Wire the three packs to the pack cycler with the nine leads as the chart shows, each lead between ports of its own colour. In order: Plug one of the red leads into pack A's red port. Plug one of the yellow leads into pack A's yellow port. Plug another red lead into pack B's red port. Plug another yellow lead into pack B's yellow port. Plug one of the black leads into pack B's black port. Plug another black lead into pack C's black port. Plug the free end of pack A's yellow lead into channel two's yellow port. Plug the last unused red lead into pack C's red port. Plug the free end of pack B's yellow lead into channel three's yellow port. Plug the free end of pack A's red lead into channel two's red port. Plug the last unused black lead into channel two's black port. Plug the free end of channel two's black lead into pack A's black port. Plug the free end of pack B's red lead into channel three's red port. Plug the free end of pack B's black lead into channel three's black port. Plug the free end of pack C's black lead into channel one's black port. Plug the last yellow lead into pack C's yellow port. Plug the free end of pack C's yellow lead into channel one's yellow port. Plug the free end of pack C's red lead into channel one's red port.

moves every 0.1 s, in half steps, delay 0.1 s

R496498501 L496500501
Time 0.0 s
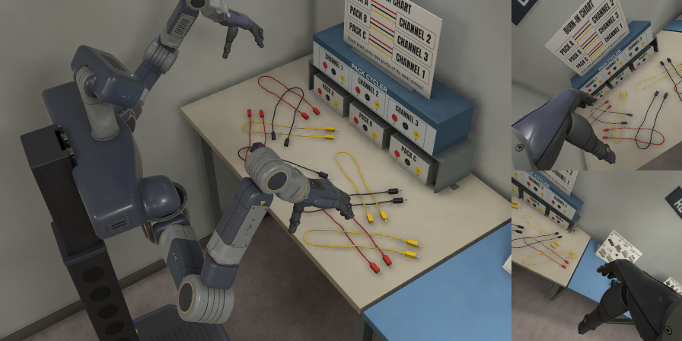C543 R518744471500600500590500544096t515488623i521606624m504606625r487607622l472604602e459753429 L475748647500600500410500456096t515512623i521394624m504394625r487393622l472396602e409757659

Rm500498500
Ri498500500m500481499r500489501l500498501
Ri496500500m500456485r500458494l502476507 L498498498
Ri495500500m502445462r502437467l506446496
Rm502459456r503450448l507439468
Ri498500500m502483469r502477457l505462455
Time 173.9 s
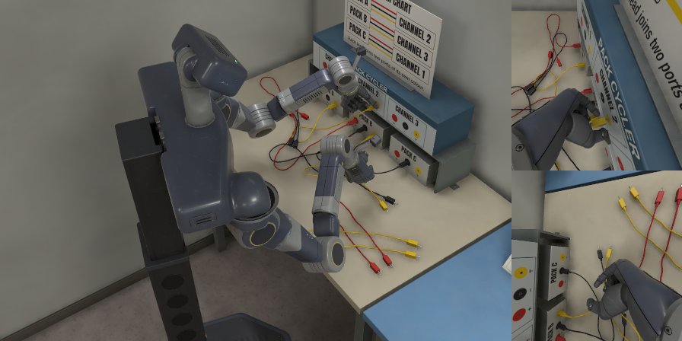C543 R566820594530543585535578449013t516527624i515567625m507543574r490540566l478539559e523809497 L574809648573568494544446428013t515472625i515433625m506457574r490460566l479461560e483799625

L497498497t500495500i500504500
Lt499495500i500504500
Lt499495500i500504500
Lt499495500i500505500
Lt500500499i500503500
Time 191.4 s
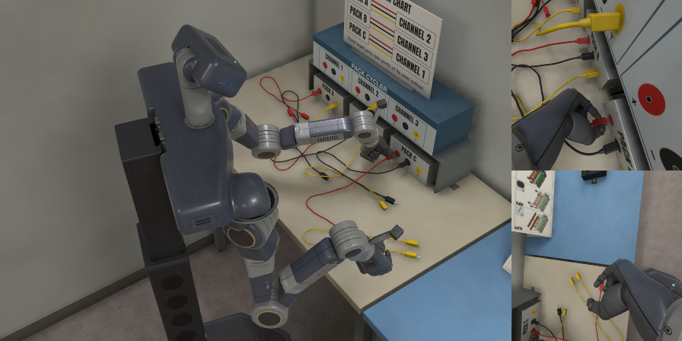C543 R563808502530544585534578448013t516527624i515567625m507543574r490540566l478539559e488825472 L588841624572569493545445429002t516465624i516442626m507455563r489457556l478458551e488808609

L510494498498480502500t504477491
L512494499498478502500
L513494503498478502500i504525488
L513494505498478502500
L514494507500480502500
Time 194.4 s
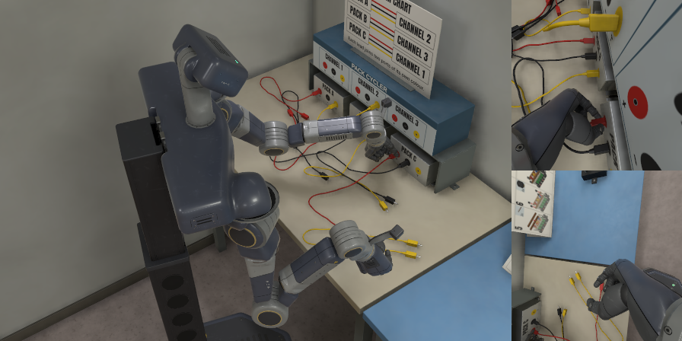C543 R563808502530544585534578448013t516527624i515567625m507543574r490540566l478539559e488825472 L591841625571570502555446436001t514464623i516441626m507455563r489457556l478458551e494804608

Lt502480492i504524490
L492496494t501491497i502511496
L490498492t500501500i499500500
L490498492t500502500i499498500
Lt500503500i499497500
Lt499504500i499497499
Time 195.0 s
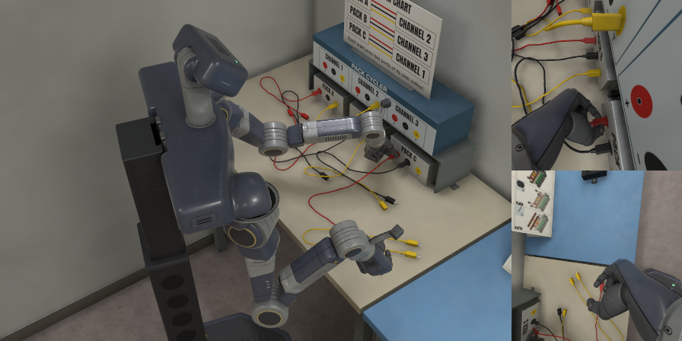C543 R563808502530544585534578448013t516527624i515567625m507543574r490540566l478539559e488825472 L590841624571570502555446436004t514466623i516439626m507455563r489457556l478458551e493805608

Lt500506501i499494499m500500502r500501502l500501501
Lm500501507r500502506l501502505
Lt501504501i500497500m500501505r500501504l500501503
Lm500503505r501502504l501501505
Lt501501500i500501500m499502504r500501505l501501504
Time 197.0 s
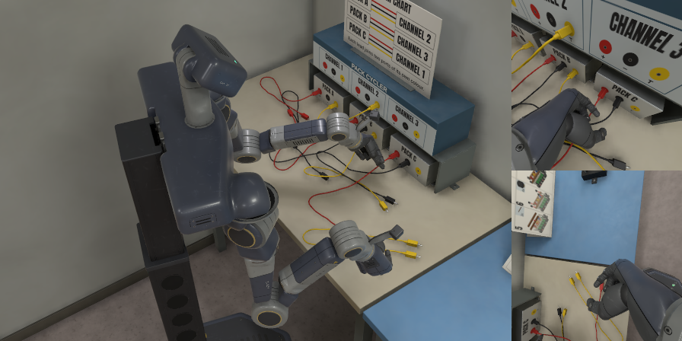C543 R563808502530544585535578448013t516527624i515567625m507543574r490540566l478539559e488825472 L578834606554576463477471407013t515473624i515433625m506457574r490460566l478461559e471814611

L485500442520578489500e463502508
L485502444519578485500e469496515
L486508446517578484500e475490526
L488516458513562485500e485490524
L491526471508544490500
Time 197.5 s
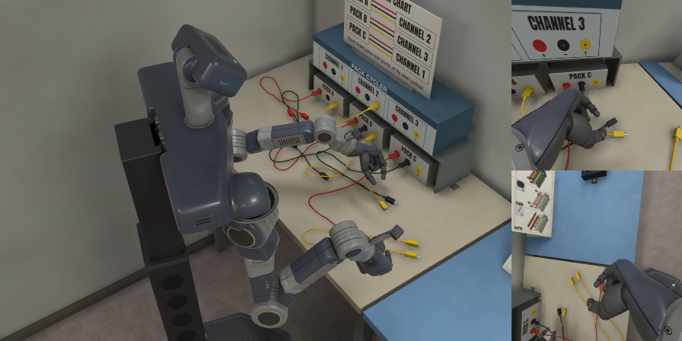C543 R563808502530544585534578448013t516527624i515567625m507543574r490540566l478539559e488824472 L573835589528580447417493445013t515473624i515433625m506457574r490460566l478461559e461814615

L494526483505524495500
L497518495502508498500
L498510498
hold
hold
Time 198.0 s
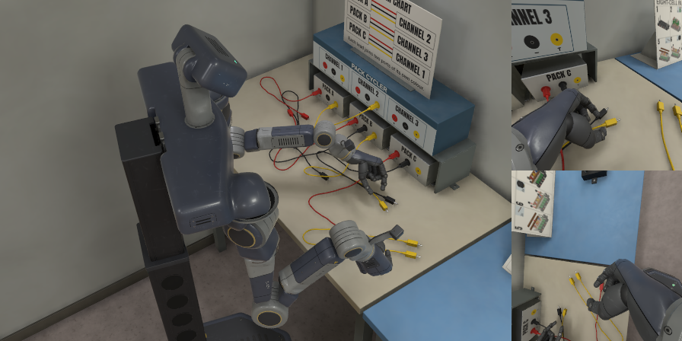C543 R563808502530544585534578448013t516527624i515567625m507543574r490540566l478539559e488825472 L572840585521581445407500463013t515473624i515433625m506457574r490460566l478461559e460814616

hold
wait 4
L506506490
L512512481
L515518474
L517524474
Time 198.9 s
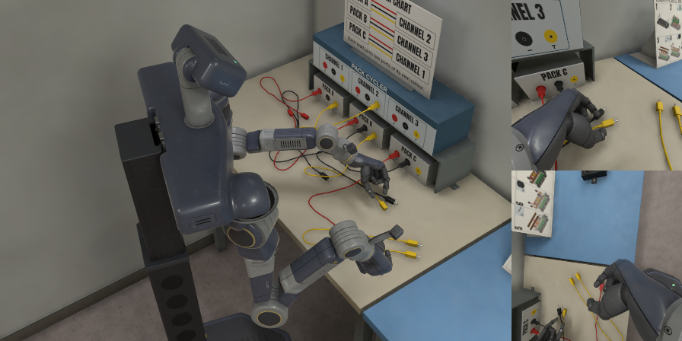C543 R563808502530544585534578448013t516527624i515567625m507543574r490540566l478539559e488825472 L574842582521581445407499463013t515473624i515433625m506457574r490460566l478461559e461814616

L512526479502500498500
L505524487
L502522489
L500516492
L499508496
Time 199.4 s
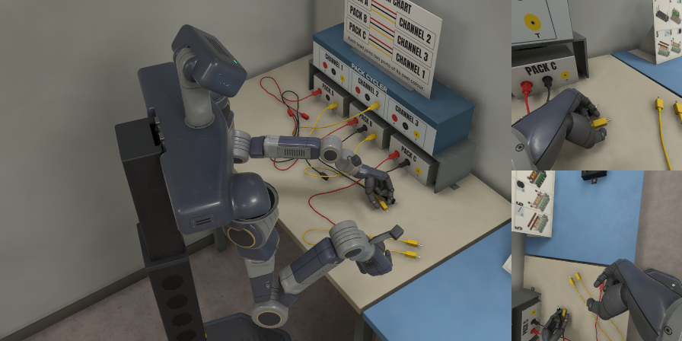C543 R563808502530544585534578448013t516527624i515567625m507543574r490540566l478539559e488825472 L577849578522581445407501463013t515473624i515433625m506457574r490460566l478461559e464815613

hold
L498502500
Lt499501500
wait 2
Lt499496500i500505500
L498500500
Li500505500
Lt499496500i500506500
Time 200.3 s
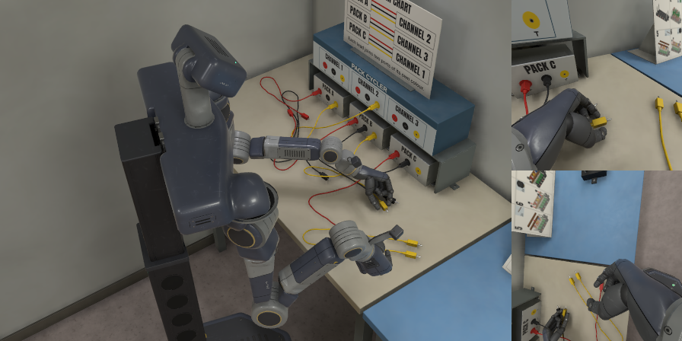C543 R563808502530544585534578448013t516527624i515567625m507543574r490540566l478539559e488825472 L577850578522581445407501463010t516471624i515436626m506457574r490460566l478461559e464815613

Lt499496500i500506500
L498498500t499496500i501506500
L498492498t499498500
L498480500t500491497i502510496m500500499r500500499e502494510
L498460502498494500500t502483494i503517493m500500497r500500497l501500497e505492511
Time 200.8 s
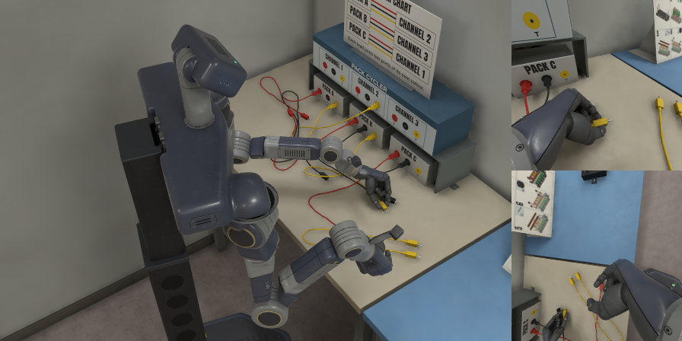C543 R563808502530544585534578448013t516527624i515567625m507543574r490540566l478539559e488825472 L577849578522581446407500463004t515468625i516442626m506456574r490460566l478461559e464815613

L499440506497486503500t502488496i502511495
L503418512492468508500m500500497r500500497
L506402519489450513500t501488496i501512495m500500497r500500497l501499498
L508402525485438514500t502485495i502515494m500500497l501499498e552486503
L508412527480432513500t502483494i503517493m500500497r500500497l500500498e563478506
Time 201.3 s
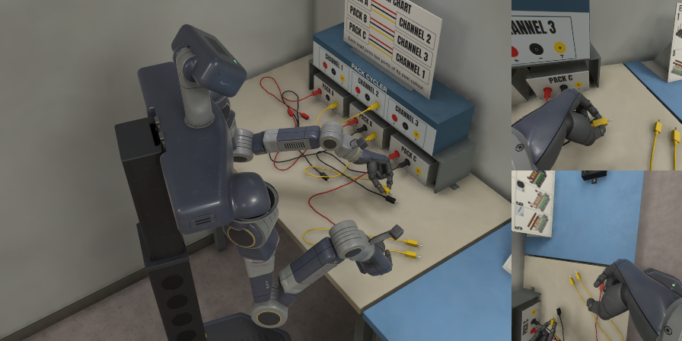C543 R563808502530544585534578448013t516527624i515567625m507543574r490540566l478539559e488824472 L578831581530579447418493443002t516467624i516443625m506456570r490460562l479461556e468814613

L509440531480430513500t502481493i503520492m500500497r500499497l500500498e561478498
L512468534478428511500t503478492i504522491m500500497l500500498e555480489
L512486536477426509500t503476490i505524489m500500497r500499498l500499498e550484485
L512492534477428507500m500500497r500499498l500499498e549484483
L514488534476428503500m500499498e551480480
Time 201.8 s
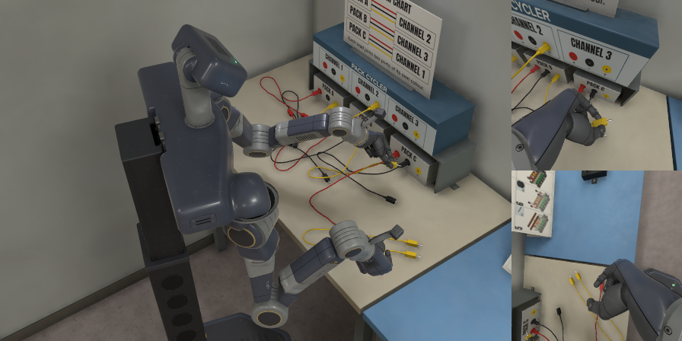C543 R563808502530544585534578448013t516527624i515567625m507543574r490540566l478539559e488824472 L582817590554574460473470408002t515466624i516443625m507456565r490459558l479460553e483809611

L514480534476428501500m500499498r500499499l500499499e553474482
L511468532475428499500e557468481
L513460530477434499500e557464481
L518468525483452498500r499499499e548466487
L524482523489470498500t503480493i504521491
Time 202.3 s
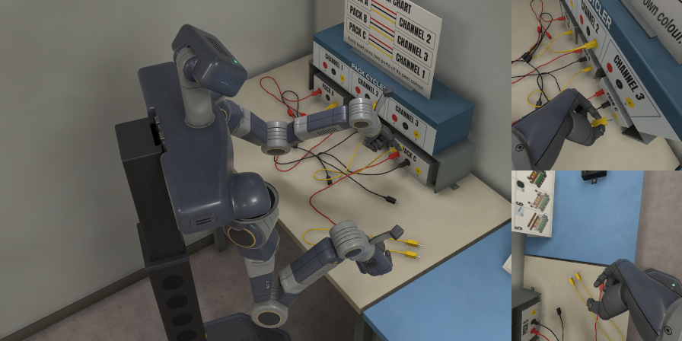C543 R563808502530544585534578448013t516527624i515567625m507543574r490540566l478539559e488824472 L587810601571569486534449421002t515466624i516443625m507455563r490458556l478458551e497802606

L525494521496486499500t503482494i503518492
L522498517t502490497i502511496r500499499
L513500511
L505500505
hold
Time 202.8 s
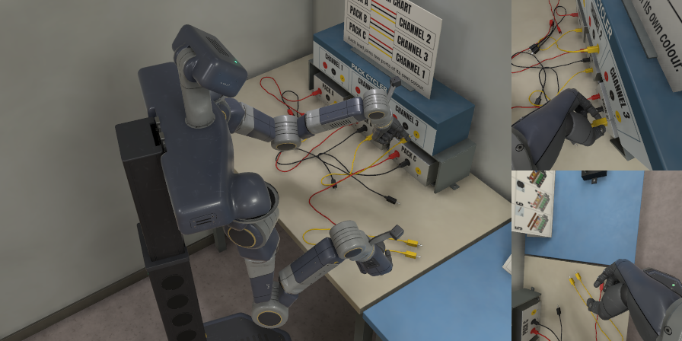C543 R563808502530544585534578448013t516527624i515567625m507543574r490540566l478539559e488825472 L593808606573568493544445429003t516467624i516443625m507455563r490457555l478458551e503797605

hold
L498498500
hold
hold
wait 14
Lt503489497i501511496
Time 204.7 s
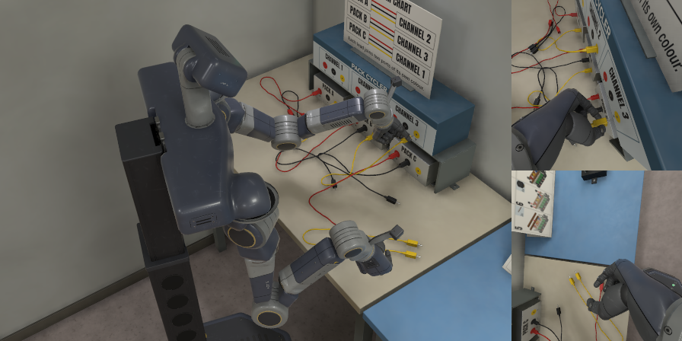C543 R563808502530544585534578448013t516527624i515567625m507543574r490540566l478539559e488825472 L594808606573568493544446428003t516467624i516443625m507455563r490457555l478458551e503797605

hold
hold
hold
hold
hold
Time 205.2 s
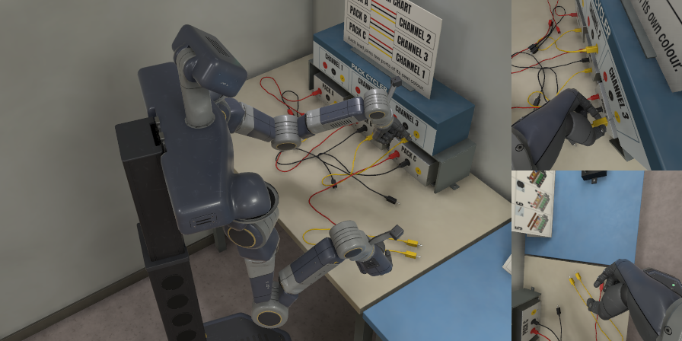C543 R563808502530544585534578448013t516527624i515567625m507543574r490540566l478539559e488825472 L594808606573568493544446428003t517467624i516443625m507455563r490457555l478458551e503797605

hold
hold
hold
hold
L505500505497496505500
L510502510494492508500
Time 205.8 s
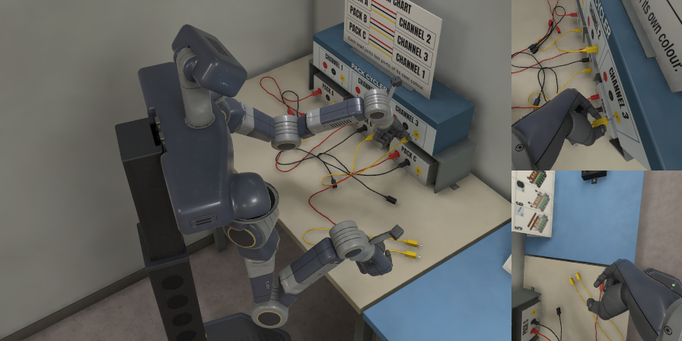C543 R563808502530544585534578448013t516527624i515567625m507543574r490540566l478539559e488825472 L594808606573568493544446429003t517467624i516443625m507455563r490457555l478458551e504796605

L510502508497494505500
L508500506
L508498506500498500500
L508498506
L503498505500500500500
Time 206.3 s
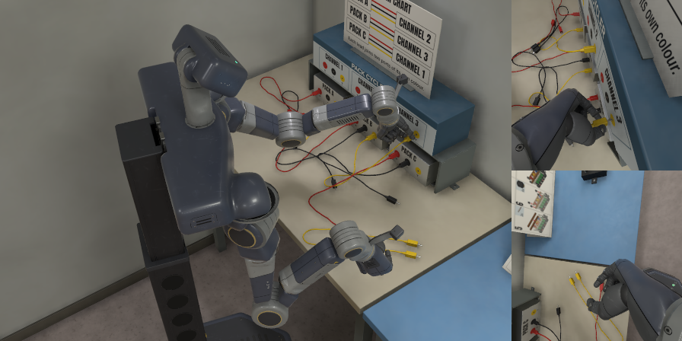C543 R563808502530544585534578448013t516527624i515567625m507543574r490540566l478539559e488825472 L597809608571570495549446432003t516467624i516443625m507455563r490457555l478458551e507793604

Lt502488496i502512496
Lt503485495i503514495
Lt503483494i503517493
Lt503481493i503520492
Lt504479492i504522490
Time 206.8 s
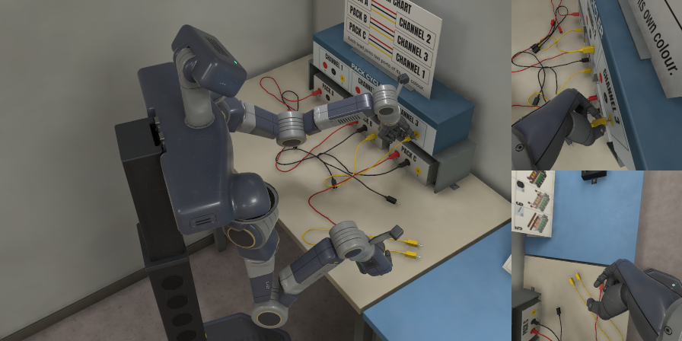C543 R563808502530544585534578448013t516527624i515567625m507543574r490540566l478539559e488825472 L597809609571571494549446432002t516466624i517443626m507455563r490457555l478458551e507793604

Lt505476491i505524489
hold
hold
hold
L504498499498488502500
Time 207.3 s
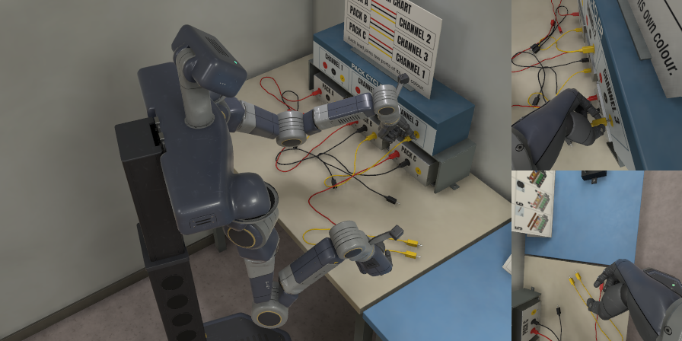C543 R563808502530544585534578448013t516527624i515567625m507543574r490540566l478539559e488825472 L597809609571570494549446432002t516466624i516443625m507455562r490457555l478458551e507793604

L510496498499478504500
L512494499499476504500
L511496504498478502500
L512496506500480502500
L514496507500480502500
